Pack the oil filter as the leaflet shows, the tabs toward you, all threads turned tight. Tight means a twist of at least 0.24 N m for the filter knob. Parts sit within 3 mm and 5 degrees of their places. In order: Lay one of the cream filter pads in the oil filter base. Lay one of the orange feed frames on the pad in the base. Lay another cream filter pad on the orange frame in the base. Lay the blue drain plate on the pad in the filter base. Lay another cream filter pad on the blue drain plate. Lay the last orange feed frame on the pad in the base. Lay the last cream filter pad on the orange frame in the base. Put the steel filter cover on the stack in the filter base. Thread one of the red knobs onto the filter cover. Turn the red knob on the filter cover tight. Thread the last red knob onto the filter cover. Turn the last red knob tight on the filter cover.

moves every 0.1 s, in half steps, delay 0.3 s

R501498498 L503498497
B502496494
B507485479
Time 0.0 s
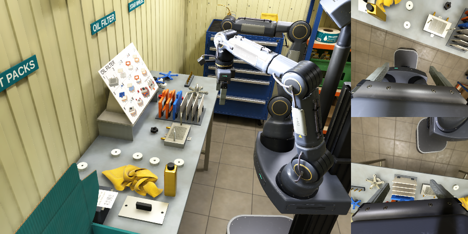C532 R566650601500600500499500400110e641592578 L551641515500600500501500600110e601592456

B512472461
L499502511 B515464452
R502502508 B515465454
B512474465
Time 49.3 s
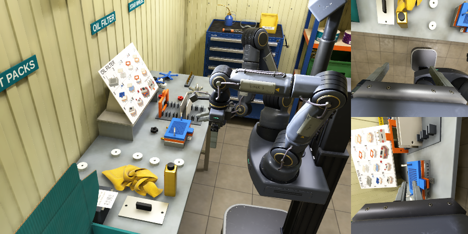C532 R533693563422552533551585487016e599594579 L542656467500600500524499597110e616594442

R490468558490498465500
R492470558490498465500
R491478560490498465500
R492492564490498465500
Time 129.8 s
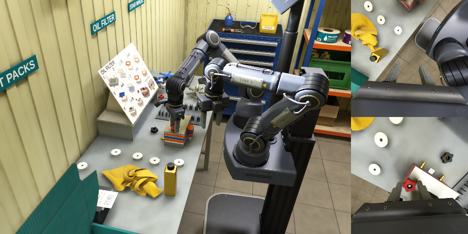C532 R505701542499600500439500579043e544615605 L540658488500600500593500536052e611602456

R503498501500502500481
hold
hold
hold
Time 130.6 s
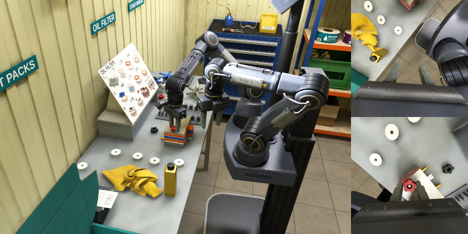C532 R505701542500600500436500577035e543615606 L540658488500600500593500536052e611602456

R501500502500546500500
R503500501500592500500
R503500501500606500500
R503500501498608501500
R502500499498610501500
R502500499498608501500
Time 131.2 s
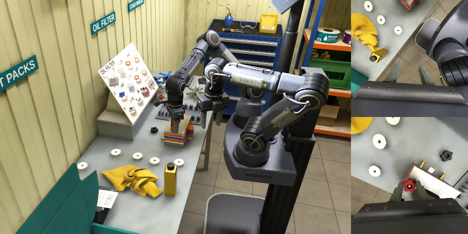C532 R505701542500600500485500599035e546612603 L540658488500600500593500536052e611602456

R502500499498610501500
R502500499498608501500
R500500500498608501500
R500500500498608501500
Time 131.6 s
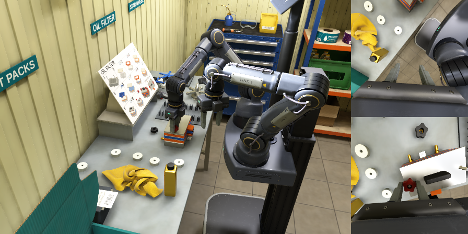C532 R505701543499600500563500578035e550608598 L540658488500600500593500536052e611602456

R500500500498606501500
R500500500498608501500
R500500500498608501500
R500500500499608503500
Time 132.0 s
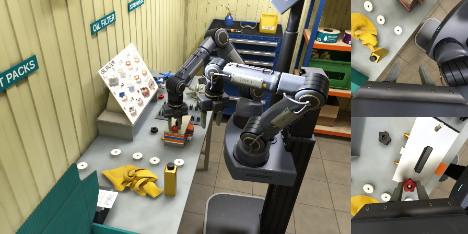C532 R505701543500600500600500507035e554605592 L540658488500600500593500536052e611602456

R500500500499608503500
R498500501498608501500
R498500501498608501500e522492463
R498500501499610503500
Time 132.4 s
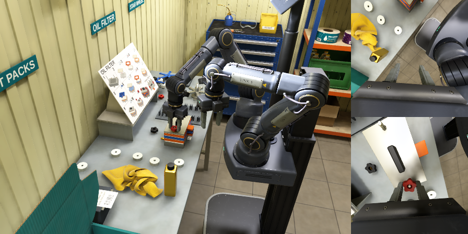C532 R505701543500600500573500431035e558603586 L540658488500600500593500536052e611602456

R498500501499606503500
R498500501498608501500
R498500501498608501500
R499500503498608501500
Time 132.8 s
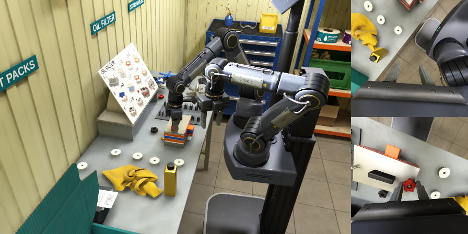C532 R505701542500600500499500400035e562602578 L540658488500600500593500536052e611602456

R499500503498610501500
R499500503498608501500
R501500502501606502500
R501500502501610502500
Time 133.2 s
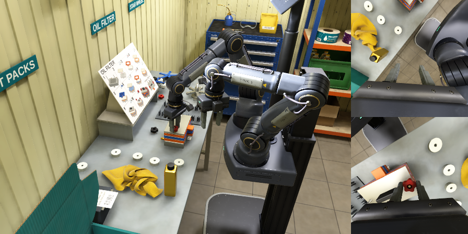C532 R505701542500600500425500434035e566602571 L540658488500600500593500536052e611602456

R501500502498610501500
R501500502498606501500
R501500502500586500500
R501500502501566502500
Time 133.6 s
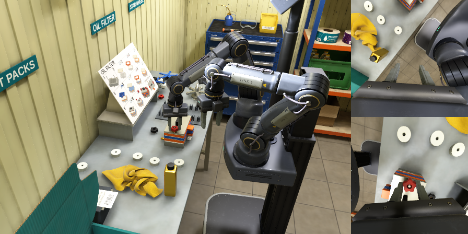C532 R505701542500600500400500509035e570603563 L540658488500600500593500536052e611602456

R501500502501556502500
R501500502500552500500
R501500502500542500500
R501500502500532500500
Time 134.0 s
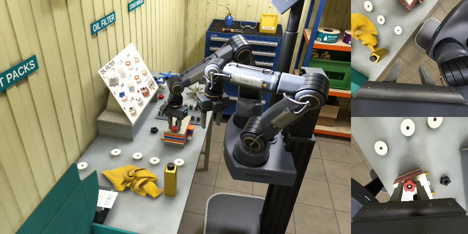C532 R505701542500600500423500564035e573605557 L540658488500600500593500536052e611602456

R503500503500522500500
R503500501499514503500
R503500501500510500500
R503500501500510500500
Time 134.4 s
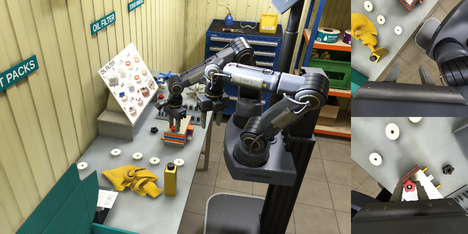C532 R505701542500600500438500578034e574606554 L540658488500600500593500536052e611602456

R503500501500512500500
R503500501500510500500
R503500501500510500500
R503500501500512500500
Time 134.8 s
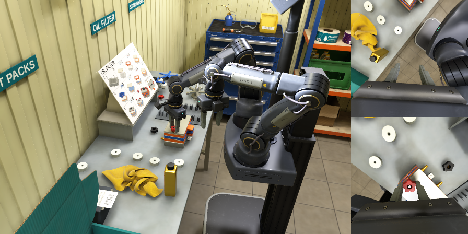C532 R505701542500600500444500583034e574607554 L540658488500600500593500535052e611602456

R503500501500512500500
R503500501500510500500
R503500501500510500500
R503500501500512500500
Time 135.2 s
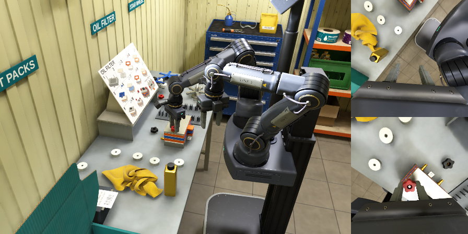C532 R505701542500600500449500586034e575607553 L540658488500600500593500536052e611602456

R503500501500512500500
R503500501500512500500
R503498501500496500500
hold
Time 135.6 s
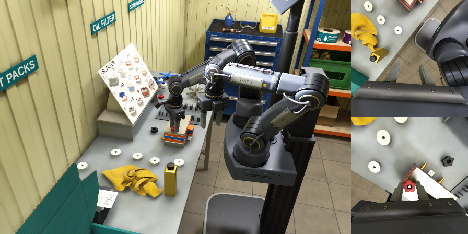C532 R505701542500600500455500590034e575607552 L540658488500600500593500536052e611602456

R503498501500496500500
hold
hold
R503498501500498500512
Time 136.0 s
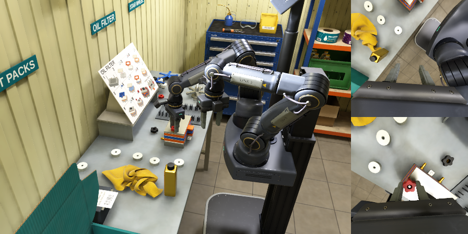C532 R505701542500600500454500589034e575607552 L540658488500600500593500536052e611602456

hold
hold
hold
hold
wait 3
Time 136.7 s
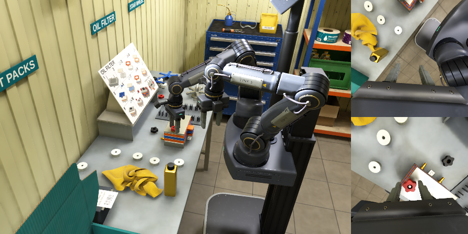C532 R505701542500600500453500589046e575607552 L540658488500600500593500536052e611602456

R501484502
R501468504
R504452509500496500500
R503444518502490499500
R501458534504480499500
R500480549506470498500
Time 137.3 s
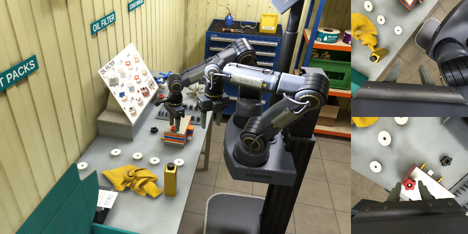C532 R505696543500600500453500588046e576605554 L540658488500600500593500536052e611602456

R499490558507466497500
R500494560507466497500
R500494560506464498500
R500494560506464498500
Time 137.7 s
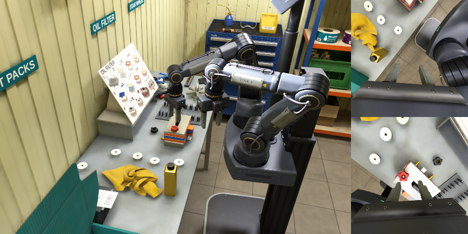C532 R505689551501600504438498578046e576602561 L540658488500600500593500536052e611602456

R500492560507464497500
R500492560507464497500
R501494562507464497500
R499494563507464497500
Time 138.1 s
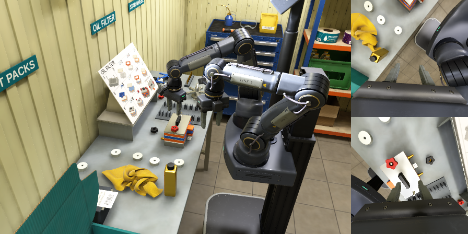C532 R504687565501600509417496556046e575599568 L540658488500600500593500536052e611602456

R498494561507464497500
R499492558507466497500
R500492560507464497500
R498494561507464497500
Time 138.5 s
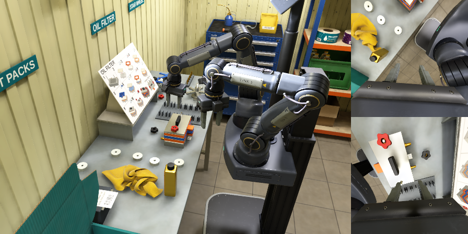C532 R503686577500599514406495534046e575597575 L540658488500600500593500536052e611602456

R498494561507464497500
R498492561506464498500
R499494558506464500500
R499498558506464500500
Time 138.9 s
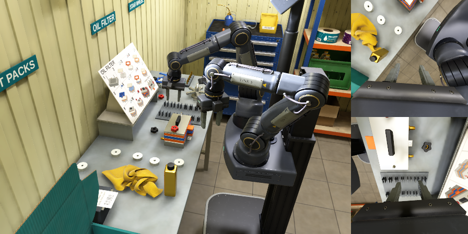C532 R503685590498598519400497507046e575595582 L540658488500600500593500536052e611602456

R497500557507466502500
R496504562508464503500
R498506559506464504500
R497508557504466505500
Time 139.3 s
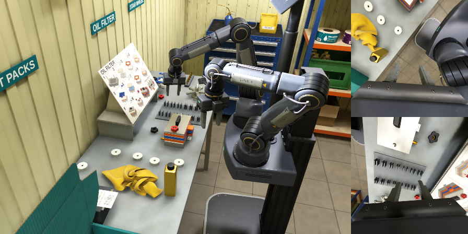C532 R502685604492597523403498476046e577593590 L540658488500600500593500536052e611602456

R497510557505464507500
R497512557507464506500
R496510555507466506500
R495510558505464507500
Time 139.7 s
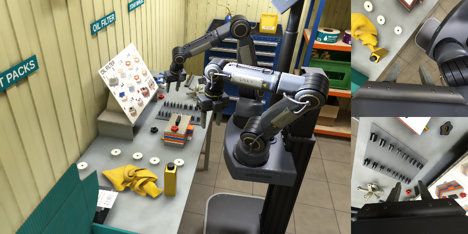C532 R500686616483596523412496453046e579592599 L540658488500600500593500536052e611602456

R495510558505464507500
R497510557505464507500
R498510555505464507500
R497510557507464506500
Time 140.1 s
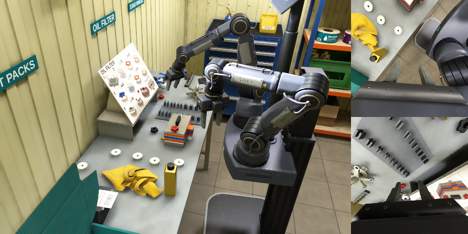C532 R499689628473594521428495430046e581592608 L540658488500600500593500536052e611602456

R496510555506464504500
R496510555504464505500
R498510555505464507500
R497510553505464507500
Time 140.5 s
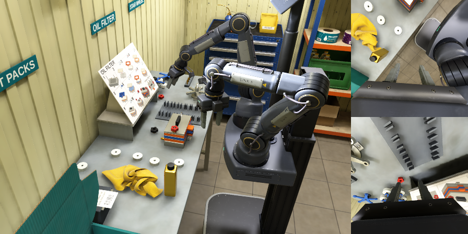C532 R498692641464592516450496413046e582594618 L540658489500600500593500536052e611602456

R497512551507466506500
R495514547506468504500
R492520540504474505500
R488528530501480504500
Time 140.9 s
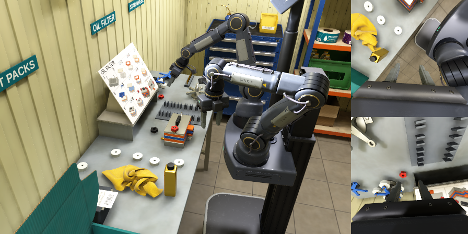C532 R496695654456589508479498402046e583597628 L540658489500600500593500536052e611602456

R483536517501486502500
R478542511503492501500
R476546505
R477546501
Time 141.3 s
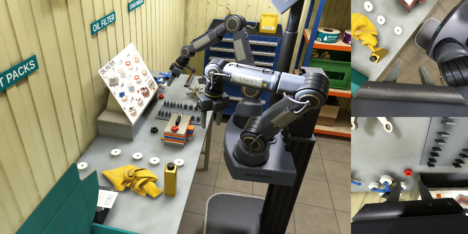C532 R494700661453588502493499400046e579602635 L540658489500600500593500536052e611602456

R481536501
R489524500
R496512500
hold
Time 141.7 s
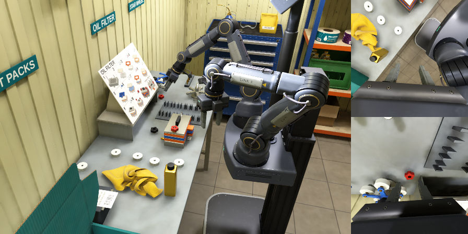C532 R489710662453588502496500400046e571607639 L540658489500600500593500536052e611602456

hold
hold
hold
hold
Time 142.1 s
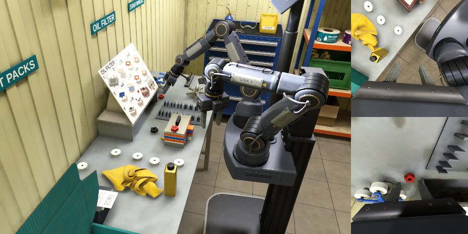C532 R487713662453588502496500400046e569608639 L540658489500600500593500536052e611602456

R501496497
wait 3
R499506498
R493516498
R489526500
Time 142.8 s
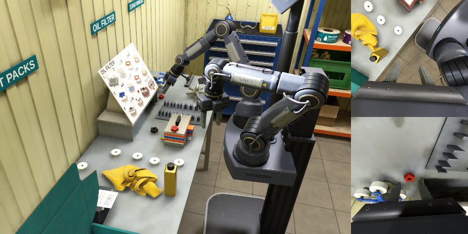C532 R487712662453588502496500400046e569608639 L540658489500600500593500536052e611602456

R487530501500502500500
R487530499499502498500
R487526499
R491520499
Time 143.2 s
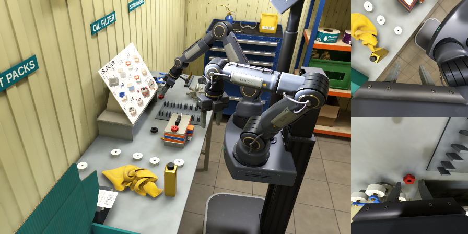C532 R485718662453588502495500400046e565611640 L540658489500600500593500536052e611602456

R497510499
R500502500
hold
hold
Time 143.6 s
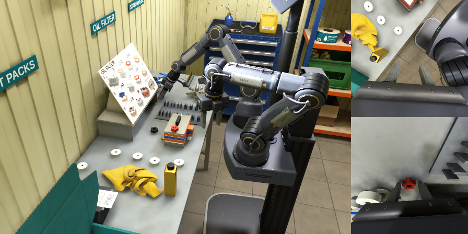C532 R482723661453588502495499400046e562615641 L540658489500600500593500536052e611602456

R502498499500500500460
R502498499500500500460
R502498499500500500460
hold
R502498499500500500466
hold
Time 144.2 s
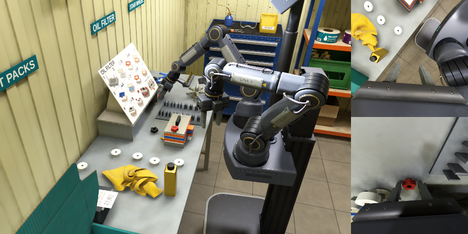C532 R482723662454589502495499400034e561615641 L540658489500600500593500536052e611602456

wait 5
R506488500
R514476499
R525456497
R533442496
R535436484500494500500
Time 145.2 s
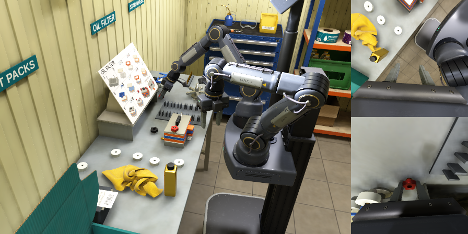C532 R484720662453589502495499400034e563613641 L540658489500600500593500536052e611602456

R533440470500488500500
R528446446500478500500
R525454428500468500500
R523456418500462500500
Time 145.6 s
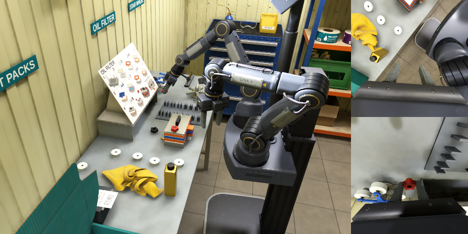C532 R490709659453588501498500400034e574604637 L540658489500600500593500536052e611602456

R524458413500462500500
R523460411500462500500
R522462414499462498500
R524460415499462498500
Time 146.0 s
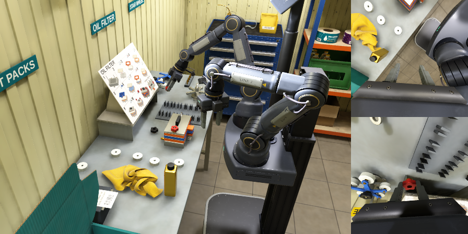C532 R496698641455588488525500403034e584599634 L540658489500600500593500536052e611602456

R524462413500462500500
R524470413498462501500
R524478415498462501500
R525490417500462500500
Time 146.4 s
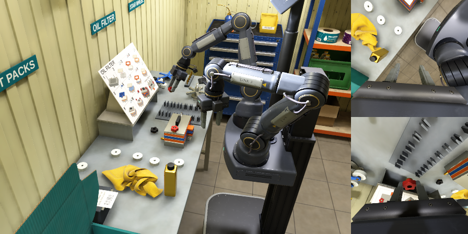C532 R501689622460589476552500415034e590596631 L540658489500600500593500536052e611602456

R526498414500462500500
R525506417499462498500
R524508415499462498500
R524508415498462501500
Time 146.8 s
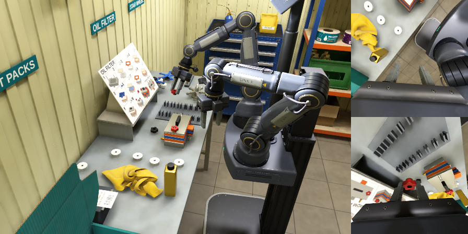C532 R505687606468589467572500430034e592595630 L540658489500600500593500536052e611602456

R527510416498462501500
R523514428500468500500
R518518443500474500500
R511518468500486500500e477502492
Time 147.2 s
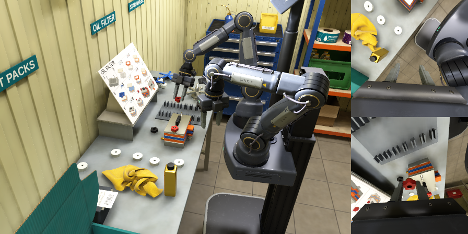C532 R511689585480588458590500457034e587596629 L540658488500600500593500536052e611602456

R506516487500494500500
R503508497
hold
hold
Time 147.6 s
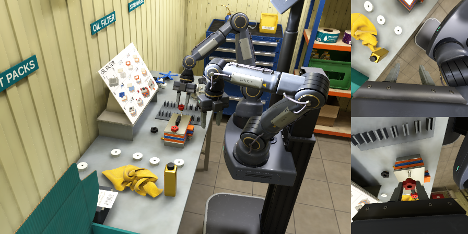C532 R514693577486589456595499469034e581597628 L540658488500600500593500536052e611602456

hold
R503500501
R503502503
R503504503
R503504501
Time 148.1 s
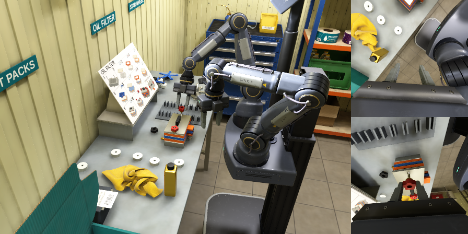C532 R514694576486589456595499469034e581597628 L540658488500600500593500536052e611602456

R503504501
R503506501
R501508502
R501508502
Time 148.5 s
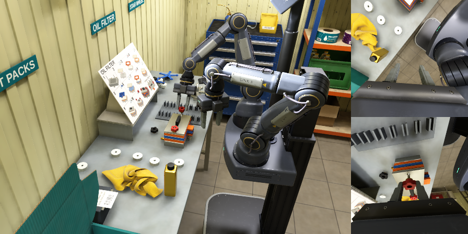C532 R514695577486589456595499469034e581597628 L540658488500600500593500536052e611602456

R501512502
R500500500500500500500
hold
hold
